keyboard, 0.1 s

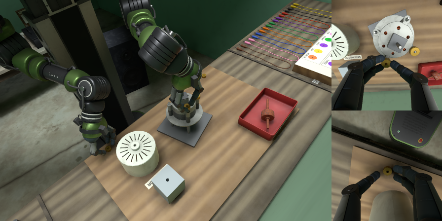R -287 619 386, 0 100 0, 37 0 93, 28, tips 0 -23 146, 12 22 146, -12 22 147. L 13 481 436, -2 100 -1, 84 2 54, 12, tips 0 16 145, 12 -13 146, -12 -13 146. Base. Camera 658, -9 75 65, 99 11 0

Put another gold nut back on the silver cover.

R> f1 L> f3 q1 x12
